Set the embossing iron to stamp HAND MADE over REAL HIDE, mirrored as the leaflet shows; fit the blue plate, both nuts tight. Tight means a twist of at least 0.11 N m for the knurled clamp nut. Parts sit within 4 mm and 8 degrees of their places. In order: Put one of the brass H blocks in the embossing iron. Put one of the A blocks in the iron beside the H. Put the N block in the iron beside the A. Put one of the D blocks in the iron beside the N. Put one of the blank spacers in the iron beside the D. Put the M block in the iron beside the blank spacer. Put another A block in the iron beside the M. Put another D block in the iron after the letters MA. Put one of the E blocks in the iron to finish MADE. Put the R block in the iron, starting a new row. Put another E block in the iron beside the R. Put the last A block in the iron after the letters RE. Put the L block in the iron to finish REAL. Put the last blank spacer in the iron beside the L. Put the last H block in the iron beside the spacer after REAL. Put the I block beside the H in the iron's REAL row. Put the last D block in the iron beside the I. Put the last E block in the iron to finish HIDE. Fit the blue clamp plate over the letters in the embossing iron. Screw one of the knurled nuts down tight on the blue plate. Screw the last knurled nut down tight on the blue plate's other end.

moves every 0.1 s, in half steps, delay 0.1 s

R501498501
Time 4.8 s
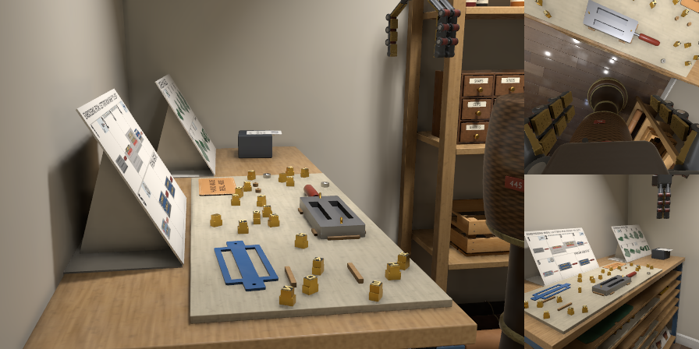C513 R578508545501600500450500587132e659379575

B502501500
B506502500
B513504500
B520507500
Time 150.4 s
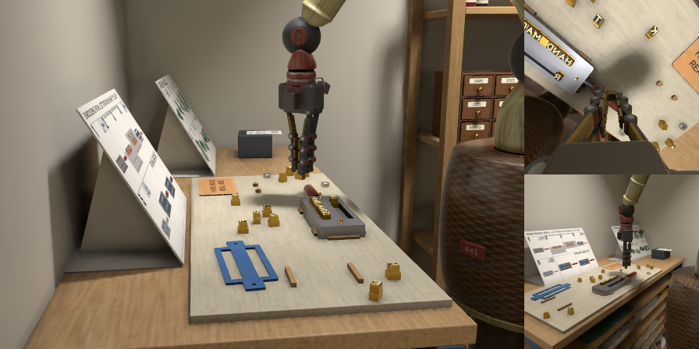C513 R522566558500600501419500558014e588417546

R554500397499422499500
R552502402499424499500
R539506425497442500500
R525510452497462500500
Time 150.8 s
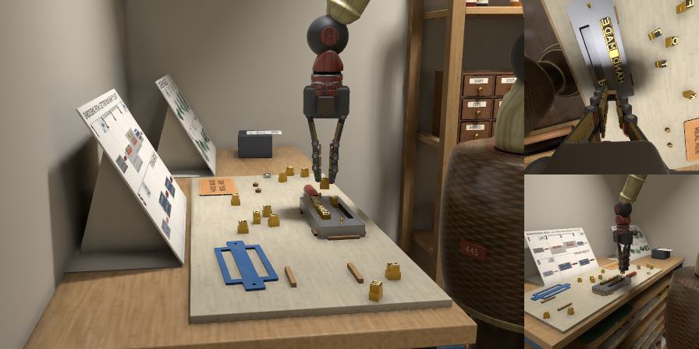C513 R533566537500600501400500506014e595413537

R513508480
R503502494499494499500
hold
hold
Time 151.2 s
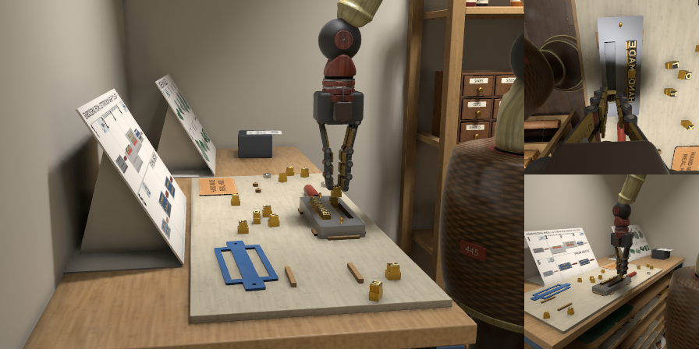C513 R536568531501600500401501488014e596413535

hold
R503500500499502501500
R501504501
R501508501
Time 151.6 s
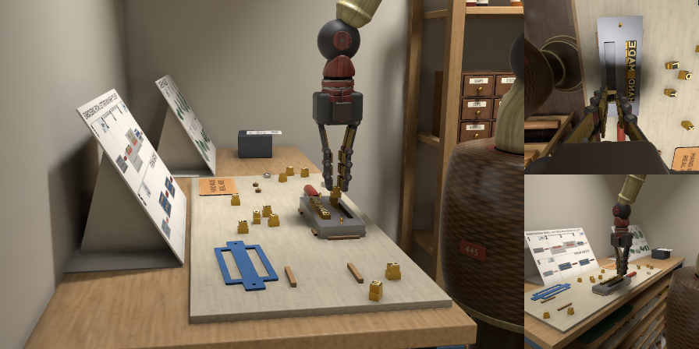C513 R536569531501600500401501488014e596413535

R501508501
R503506503
R502506504
R502506504
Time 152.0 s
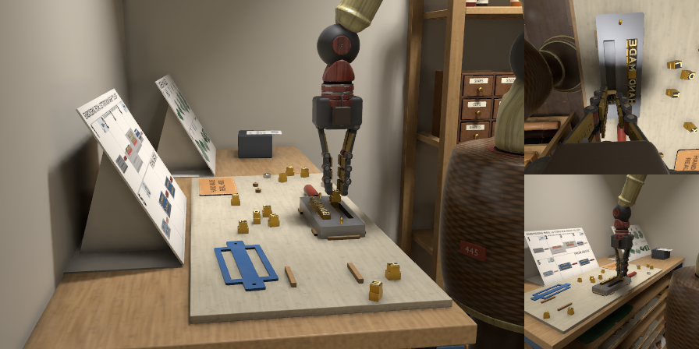C513 R536571531501600499401501489014e594414535

R501506501
R503506503501500501500
R503508503
R503508503
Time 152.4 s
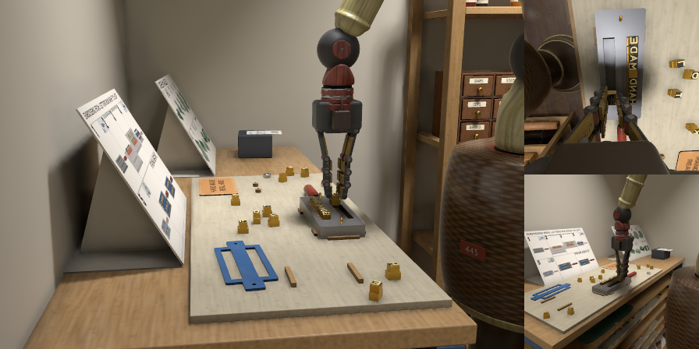C513 R536573532500600500401500488014e593415535

R501506501
hold
hold
R501496501
hold
